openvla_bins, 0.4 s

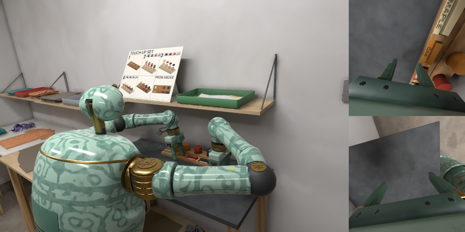R 192 246 946, 9 95 29, -61 28 -75, 110. L 21 212 1249, 20 96 20, 60 -28 75, 51. Base. Camera 613, -9 -95 -28

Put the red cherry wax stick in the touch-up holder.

128 128 128 128 128 128 255 83 133 120 127 128 127 163 128 128 128
